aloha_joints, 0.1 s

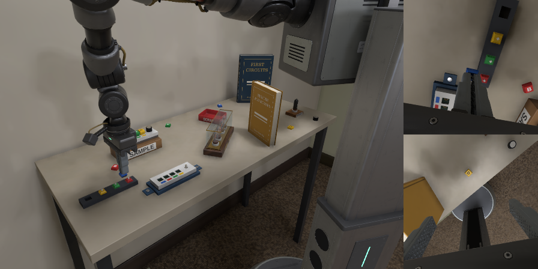R joints 118 6 -118 128 -54 8 -153, 379 -78 283, 0 0 -100, 0 -100 0, 110. L joints 54 108 -113 111 -32 -7 24, 111 637 91, 0 1 -100, 88 47 0, 3. Torso joints 928. Camera -578 568 541, 86 -20 -46, -23 -97 0
[0.936, 1.893, -1.971, 1.931, -0.551, -0.126, 0.417, 0.03, 2.068, 0.106, -2.061, 2.234, -0.941, 0.148, -2.662, 1.00, 0.928]

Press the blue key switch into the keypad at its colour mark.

[0.975, 1.861, -2.008, 2.123, -0.577, -0.310, 0.542, 0.00, 2.064, 0.105, -2.063, 2.233, -0.941, 0.144, -2.662, 1.00, 0.929]
